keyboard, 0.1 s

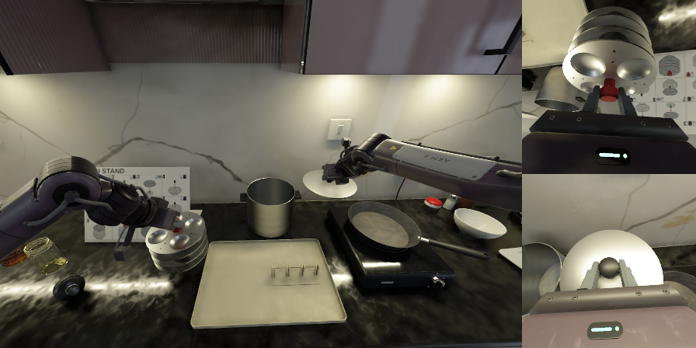R 270 377 625, -2 69 72, 100 -1 3, 35. L -252 399 400, 14 81 57, -97 0 24, 32. Base. Head 6 30. Camera 1479, 0 50 86, 100 0 0

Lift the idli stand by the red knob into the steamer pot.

R> x10 L> d10 r7 w6 x32
